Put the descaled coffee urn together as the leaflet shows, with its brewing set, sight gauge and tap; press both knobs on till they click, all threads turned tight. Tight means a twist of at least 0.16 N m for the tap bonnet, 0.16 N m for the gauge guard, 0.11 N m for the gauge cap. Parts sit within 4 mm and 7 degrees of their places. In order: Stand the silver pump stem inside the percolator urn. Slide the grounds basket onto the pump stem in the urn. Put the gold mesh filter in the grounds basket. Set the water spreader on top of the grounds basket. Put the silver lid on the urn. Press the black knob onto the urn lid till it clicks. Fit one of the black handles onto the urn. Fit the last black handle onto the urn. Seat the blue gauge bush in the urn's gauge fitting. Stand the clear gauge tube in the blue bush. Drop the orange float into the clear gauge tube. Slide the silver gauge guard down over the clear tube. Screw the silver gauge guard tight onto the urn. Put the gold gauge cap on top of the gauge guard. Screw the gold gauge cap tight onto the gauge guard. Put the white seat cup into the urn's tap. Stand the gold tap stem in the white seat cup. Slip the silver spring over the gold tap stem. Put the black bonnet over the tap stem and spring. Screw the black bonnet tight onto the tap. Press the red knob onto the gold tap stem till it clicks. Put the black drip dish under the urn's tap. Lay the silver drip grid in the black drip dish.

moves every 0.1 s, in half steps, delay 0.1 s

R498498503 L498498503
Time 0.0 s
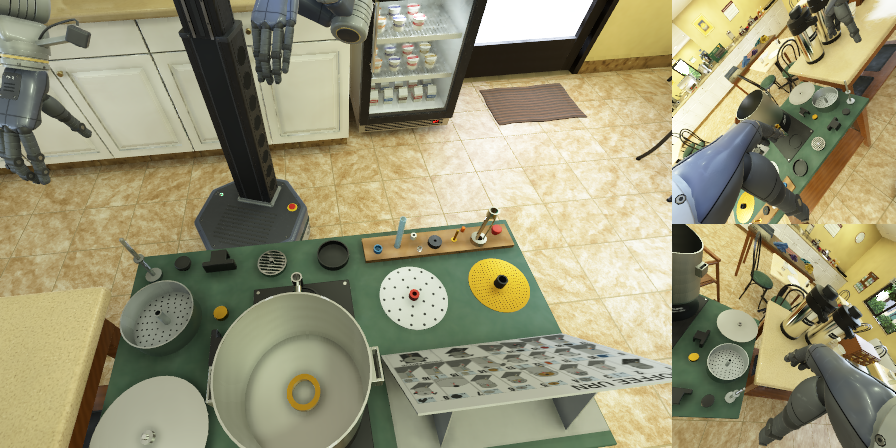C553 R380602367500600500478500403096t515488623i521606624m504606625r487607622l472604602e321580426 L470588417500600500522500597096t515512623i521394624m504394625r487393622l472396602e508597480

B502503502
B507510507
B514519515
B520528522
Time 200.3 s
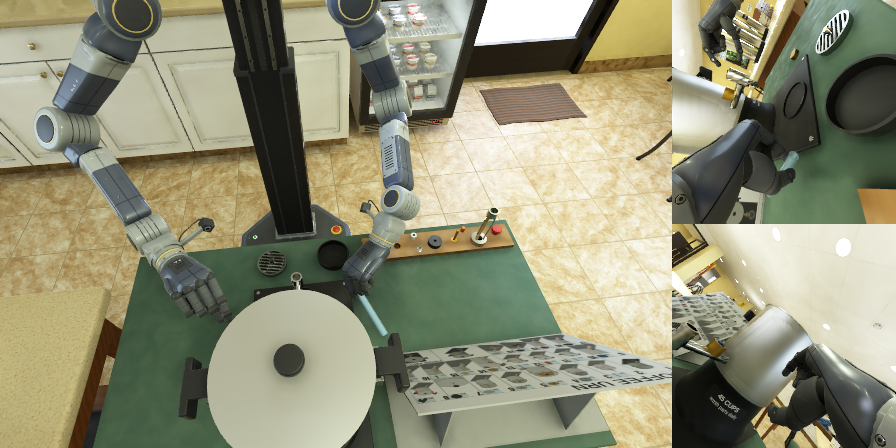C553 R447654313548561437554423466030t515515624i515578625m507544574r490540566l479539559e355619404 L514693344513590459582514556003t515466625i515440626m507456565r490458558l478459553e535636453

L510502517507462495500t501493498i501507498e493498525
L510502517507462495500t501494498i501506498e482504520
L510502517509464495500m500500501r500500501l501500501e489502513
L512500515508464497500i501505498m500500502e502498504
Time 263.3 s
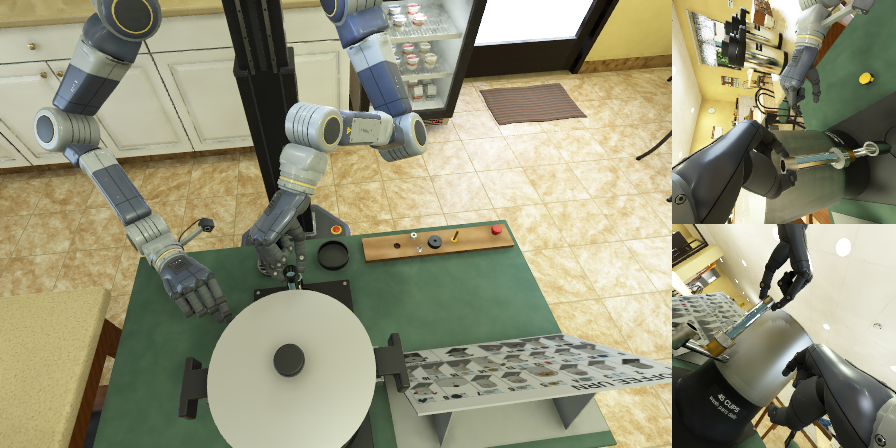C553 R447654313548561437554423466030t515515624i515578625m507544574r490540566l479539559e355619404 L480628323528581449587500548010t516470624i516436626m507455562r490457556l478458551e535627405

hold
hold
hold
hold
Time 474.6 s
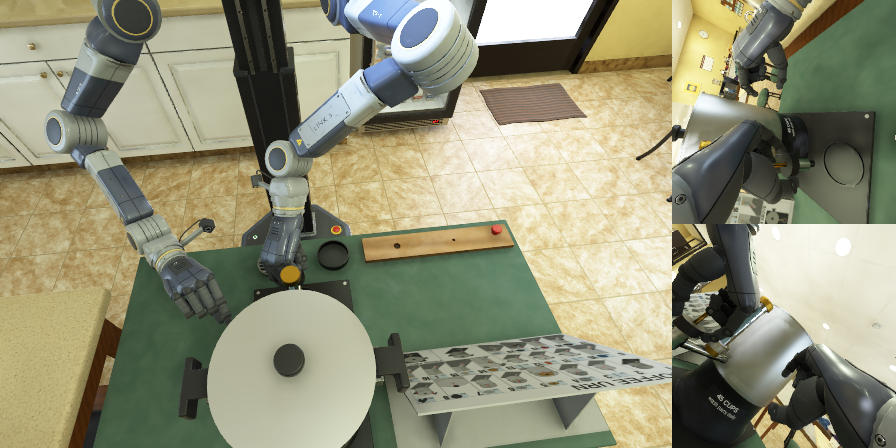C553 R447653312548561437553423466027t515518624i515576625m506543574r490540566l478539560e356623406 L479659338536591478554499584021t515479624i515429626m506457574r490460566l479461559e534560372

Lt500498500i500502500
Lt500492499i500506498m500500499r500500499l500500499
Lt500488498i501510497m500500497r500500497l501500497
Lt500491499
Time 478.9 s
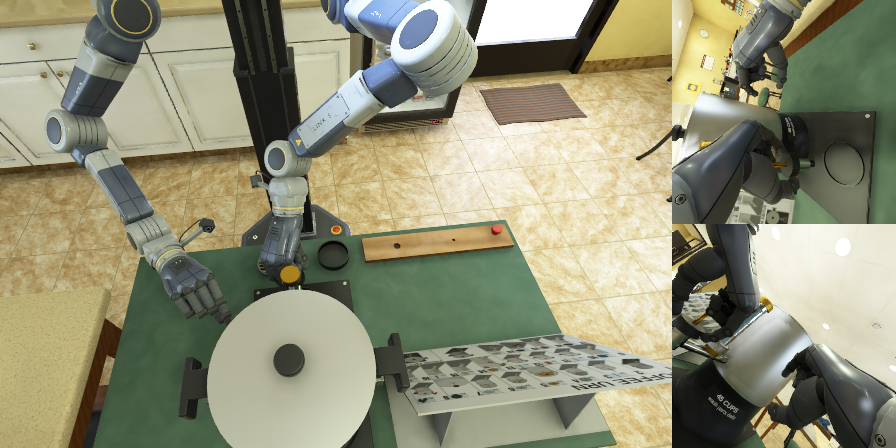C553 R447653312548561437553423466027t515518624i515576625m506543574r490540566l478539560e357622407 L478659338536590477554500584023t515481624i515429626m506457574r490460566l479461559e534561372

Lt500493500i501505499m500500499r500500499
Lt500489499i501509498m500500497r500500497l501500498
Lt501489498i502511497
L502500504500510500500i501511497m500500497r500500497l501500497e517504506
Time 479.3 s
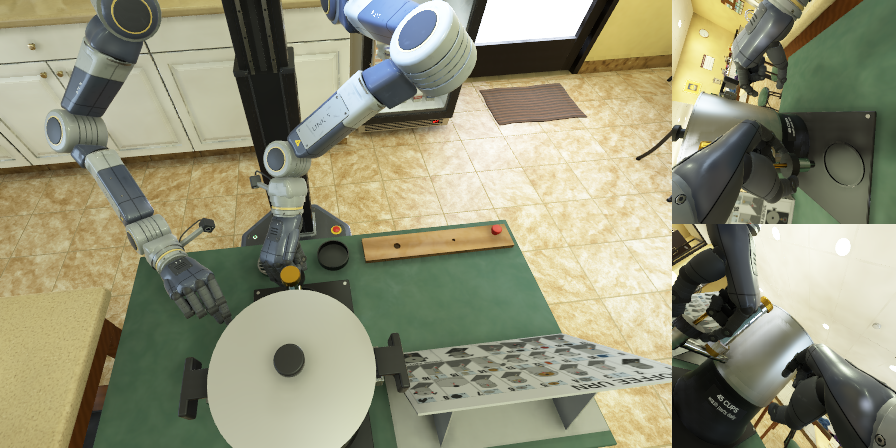C553 R447653312548561437553423466027t515518624i515576625m506543574r490540566l478539560e357622407 L478659337536590477554500584019t515477624i515431626m506456573r490460565l479461559e534561372

L504498504500550500500t500489498i501513497m500500497r500500497
L505498507500590502500m500500497l501500497
L507498507500606502500m500500497r500500497
L510498505500608500500t500487497m500500497l500500498
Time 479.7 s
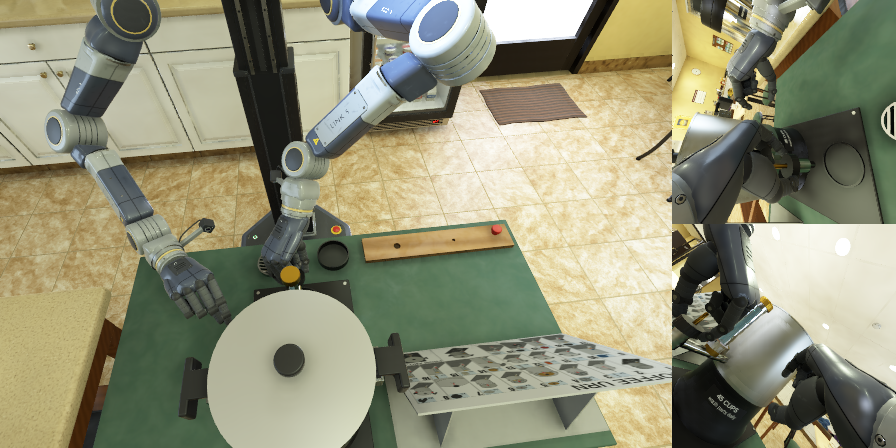C553 R447653313548561437553423466027t515518624i515576625m506543574r490540566l478539560e357622407 L478659338522591464585500552018t515477625i515432625m506456568r490460561l480461555e547557379

L510498503500606500500m500500497r500499497l500500498
L512498501500604500500
L510500499500604500500m500499497l500499498
L510500497500604500500
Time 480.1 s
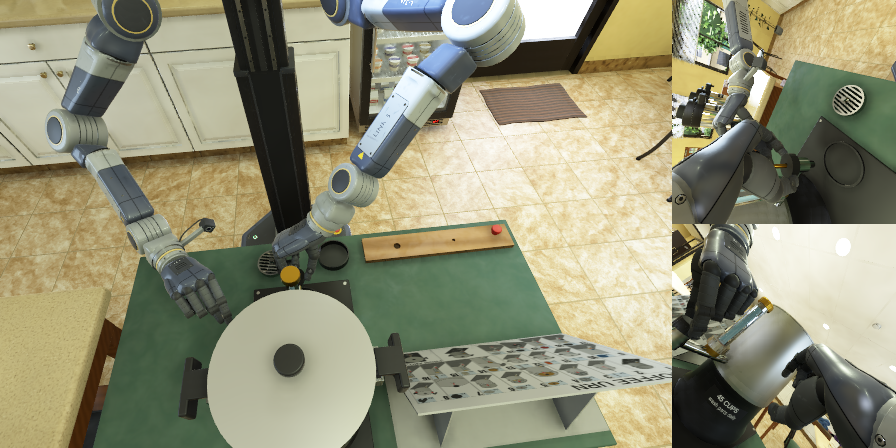C553 R447653312548561437553423466027t515518624i515576625m506543574r490540566l478539560e357622407 L479659338490590459597499475018t516476624i514431625m507456565r491459558l479461553e552559382

L509498495500608500500t499489498r499499499l500499499e459548468
Re502500498 L507498493500610500500t500490498i502511497e440568459
Re502500496 L507498495502576498500t500496499i501505499e447554468
L504498498502532498500t500501500i500501500r501501501
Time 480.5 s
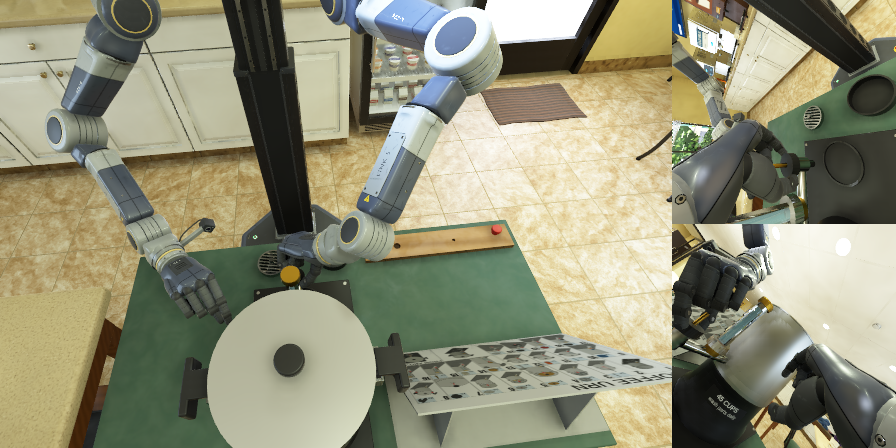C553 R447653312548561437553423466027t515518624i515576625m506543574r490540566l478539560e357622407 L479659338465590475557499418018t516476624i514431626m507455563r490459557l479460552e545567377

Lt500502500i500499500
Lt500504500i500498500
Lt500504500i500497500
L500500502i500497500
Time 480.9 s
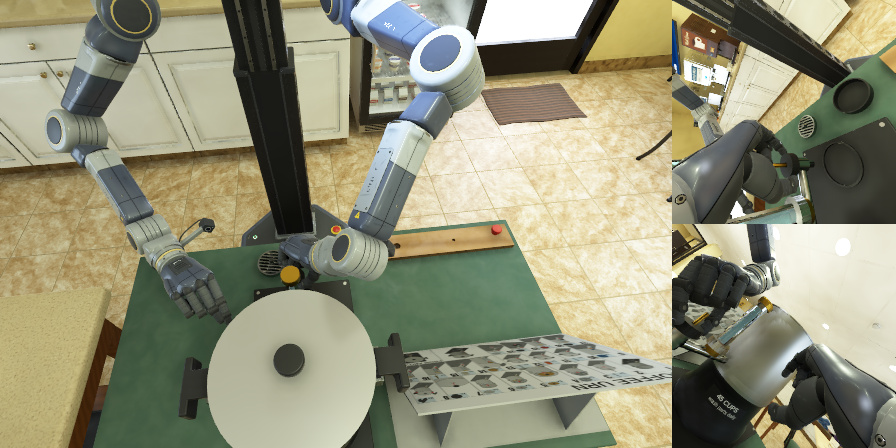C553 R447653313548561437553423466027t515518624i515576625m506543574r490540566l478539560e357622407 L480659338462591481545500411022t516479624i514428626m507455563r491460558l479460552e542570375

hold
Lm500501505r499500503l500502502
Li501499500m500502507r499501504l500501505
L500498502500498500500m500502507
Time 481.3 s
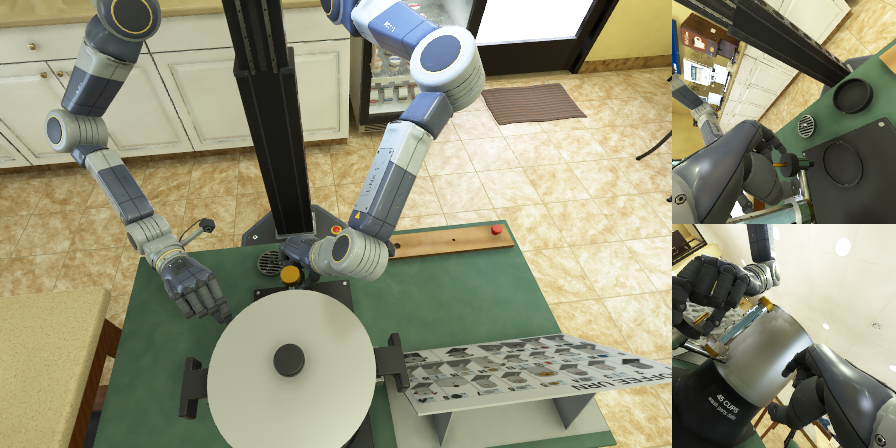C553 R447653312548561437553423466027t515518624i515576625m506543574r490540566l478539560e357622407 L480660338463591481545500411026t516481624i514425626m507456564r491460558l479460552e542570375

L498500504500466500500t499500500m500500506r500499504l501500503
L495500506498422500500r500499504l500500502
L497498510498398500500m500499503l500500502
L497496510500396502500r500500502l500500502
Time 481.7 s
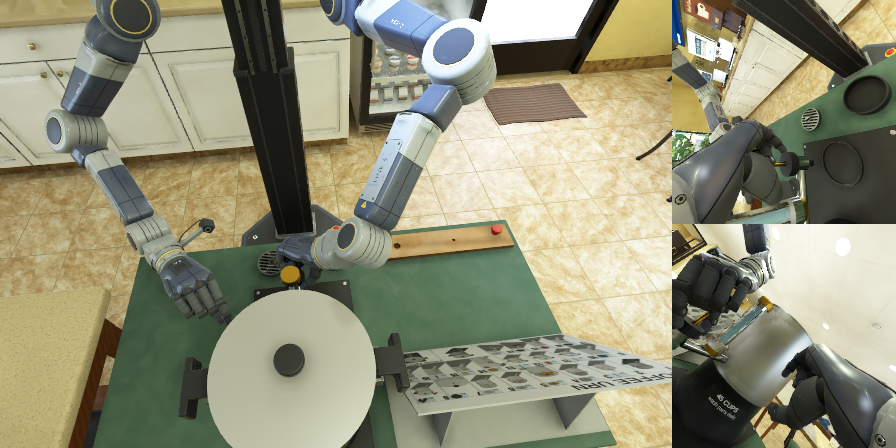C553 R447654312548561437553423466027t515518624i515576625m506543574r490540566l478539560e357622407 L479660337470591471568499427026t515481624i515425626m507457572r490460564l479461557e549568379

L493496507500398502500
L490498503500400502500
L488498501498402502500l500500501
L490498501498400500500
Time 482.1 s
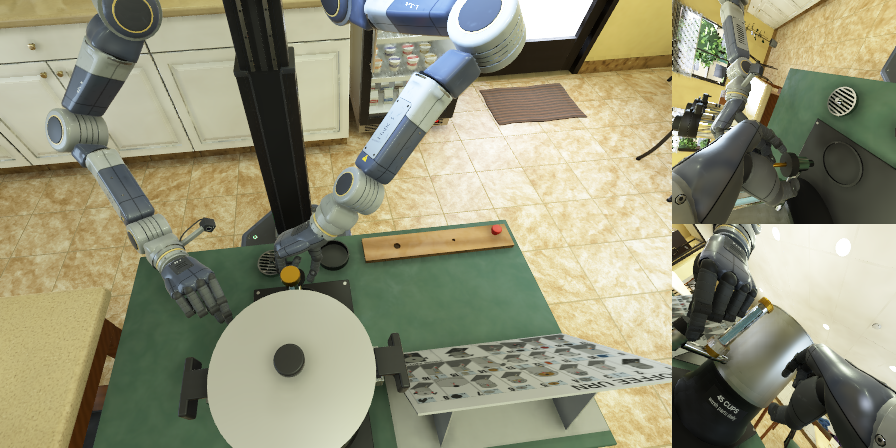C553 R448653313548561437553423466027t515518624i515576625m506543574r490540566l478539560e357622407 L479660338498591458600500494026t515481624i515425626m507457574r490460566l479461559e553558383

L494498499500398500500
L494498495498396500500e430522460
L496500498498400498500t500497500i500505499e459566470
L501502506502434496500t501500500i500507500e478556482
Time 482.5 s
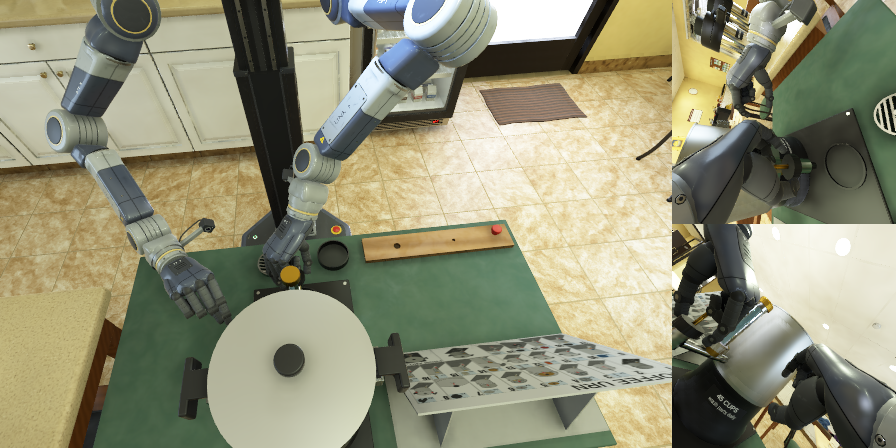C553 R447654313548561437553423466027t515518624i515576625m506543574r490540566l478539560e357622407 L478659337530591470570501572026t515482624i515425626m507457574r490460566l478461560e536558373

L503500506500474498500
L502500504t500501500i500505500
Lt500498500i500503499
Lt500493499i501507498m500500499r500500499l501500499
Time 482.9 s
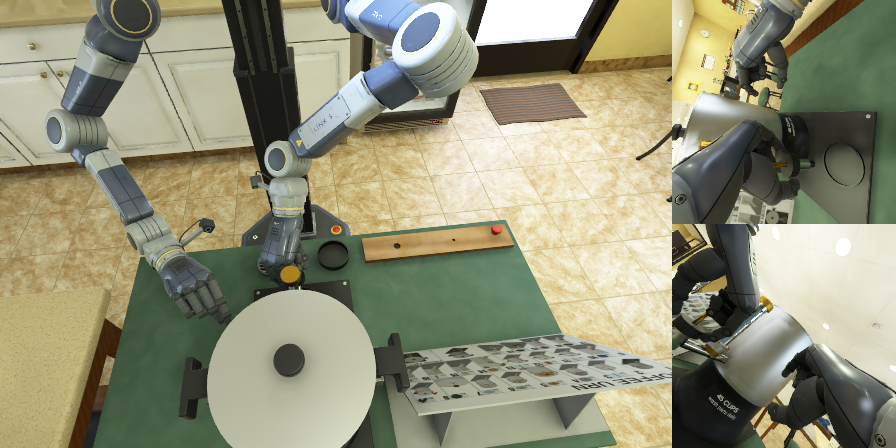C553 R447653312548561437553423466027t515518624i515576625m506543574r490540566l478539560e357622407 L478659337536591477554500584023t515482624i515430626m507457574r490460566l478461560e535561372

Lt500489498i501511497m500500497r500500497l501500497
Lt500490498i501512497
L502498504500506500500t500491498i501512497m500500497r500500497l501500497
L504498504500542500500m500500497r500500497l501499497e538488518
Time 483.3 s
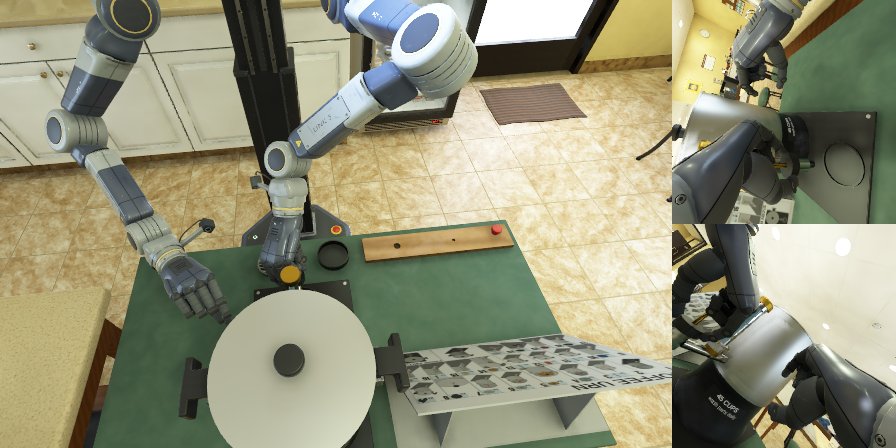C553 R447654312548561437553423466027t515518624i515576625m506543574r490540566l478539560e357622407 L478660337536590477554500584018t515477624i515431625m507456571r490460563l479461557e535561372

L504498504500584500500m500500497
L507498507500604500500t501490499i502511498m500500497r500500497l500500498
L509498507500608500500i502510498m500500497l500500498
L512498505500606500500m500500497r500499497l500500498
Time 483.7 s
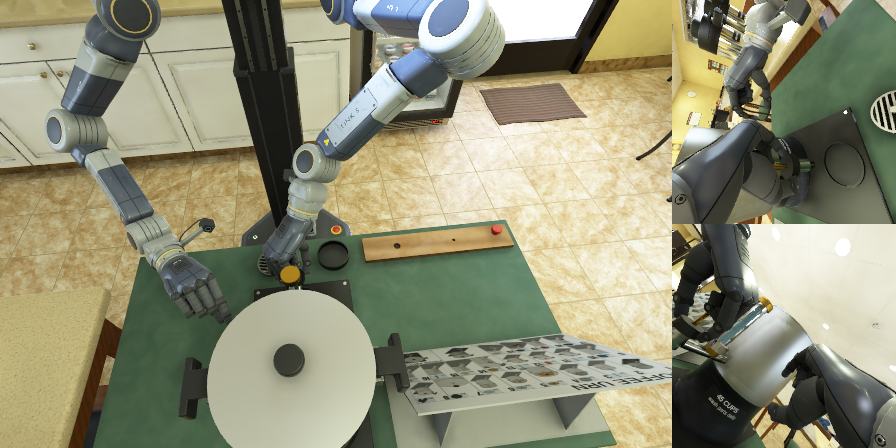C553 R448653313548561437553423466027t515518624i515576625m506543574r490540566l478539560e357622407 L478660338516590460593499537019t516478624i515432625m507456568r490460560l479460554e549556380

L512498503502604500500
L512500501502604500500t500490498m500500497l500499499
L510500499500604500500m500499498r499499499l500499499
L511500495500606500500
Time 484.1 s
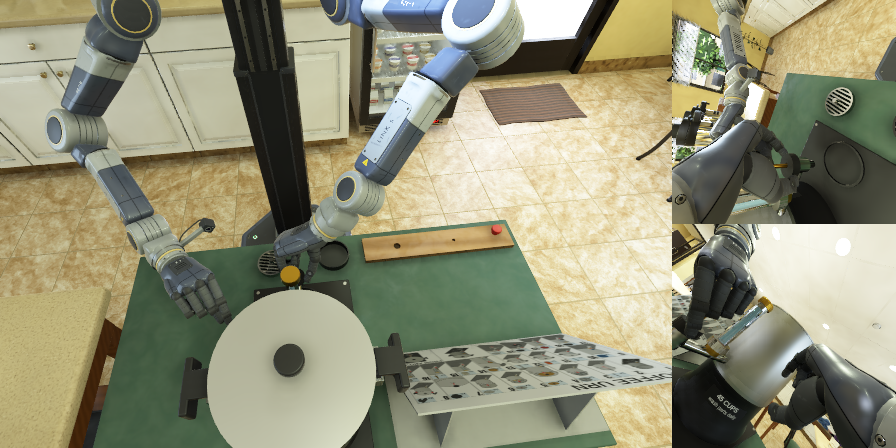C553 R447653312548561437553423466027t515518624i515576625m506543574r490540566l478539560e357622407 L479660338488591459595499469018t516477624i515432625m507456565r491459557l479460552e552558383

L509498493502610500500e442562458
Re500502498 L507498495502586500500t500491498m500499499r500499499l500499499e445560466
L504500498502540498500
L502498500500510498500
